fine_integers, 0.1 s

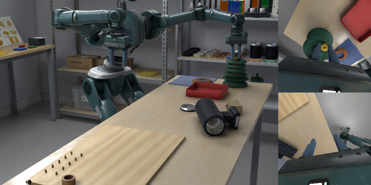R 443 -408 989, 0 0 -100, -99 -17 0, 61. L 552 385 930, 2 -2 -100, -64 -77 0, 24. Base. Camera 1691 -1503 1311, -69 67 -27, 70 71 -1
44301,-40840,98889,23960,-20273,27,6067,55151,38522,93002,29451,-10660,392,2418,0,0,0

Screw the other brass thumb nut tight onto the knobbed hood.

44352,-40848,98865,23957,-20270,17,6066,55167,38396,92804,25938,-17595,394,0,2,-16,-2
